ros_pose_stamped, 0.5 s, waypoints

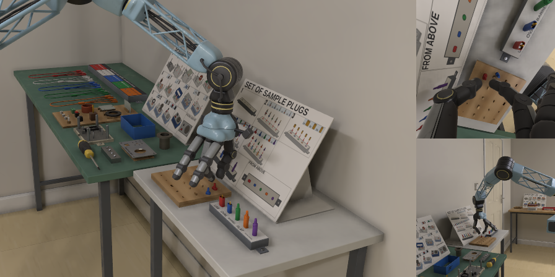R 765 66 67, -6 -4 -100, -84 -54 7, 14, tips 0 -20 176, 30 125 157, 0 17 178, -30 124 157. Camera 367 -1214 676, 26 90 -36, 96 -27 3
pose: {position: {x: 0.7649, y: 0.0659, z: 0.0669}, orientation: {x: 0.878, y: -0.476, z: -0.018, w: 0.032}}
gripper: {position: 0.0137}
thumb: {thumb_x: 0.0000, thumb_y: -0.0195, thumb_z: 0.1759}
index: {index_x: 0.0303, index_y: 0.1245, index_z: 0.1569}
middle: {middle_x: 0.0000, middle_y: 0.0174, middle_z: 0.1781}
ring: {ring_x: -0.0303, ring_y: 0.1242, ring_z: 0.1572}

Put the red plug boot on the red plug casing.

pose: {position: {x: 0.7642, y: 0.0668, z: 0.0448}, orientation: {x: 0.878, y: -0.477, z: -0.018, w: 0.032}}
gripper: {position: 0.0136}
thumb: {thumb_x: 0.0000, thumb_y: -0.0198, thumb_z: 0.1763}
index: {index_x: 0.0303, index_y: 0.1240, index_z: 0.1577}
middle: {middle_x: 0.0000, middle_y: 0.0172, middle_z: 0.1780}
ring: {ring_x: -0.0303, ring_y: 0.1245, ring_z: 0.1570}
